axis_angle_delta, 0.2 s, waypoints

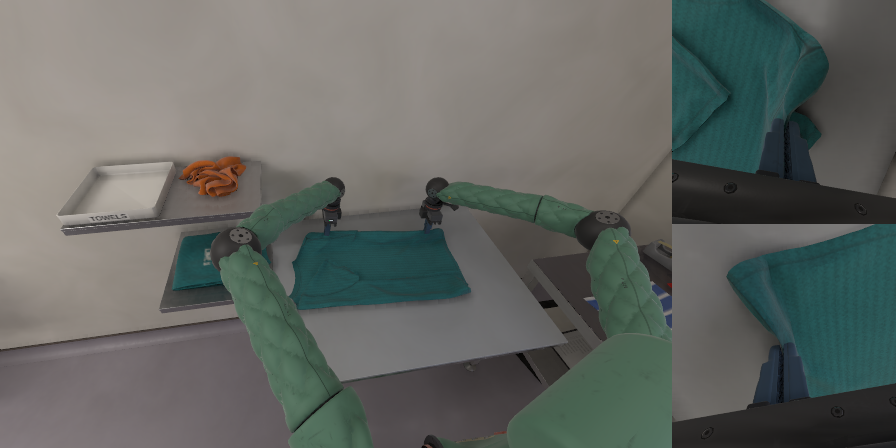R 941 -170 70, -4 0 -100, -100 -2 4, 3. L 947 255 89, -5 12 -99, 100 3 -5, 3. Base. Camera 33 324 966, 73 -9 -67, -10 -99 2

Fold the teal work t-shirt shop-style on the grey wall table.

right position: -3.7 -0.2 1.5; rotation: 0.26 -0.97 -0.01 0.4; gripper: 0.1
left position: -4.2 0.1 1.5; rotation: 0.94 0.33 0.06 0.9; gripper: 0.2
base: 0.0 0.0 0.0
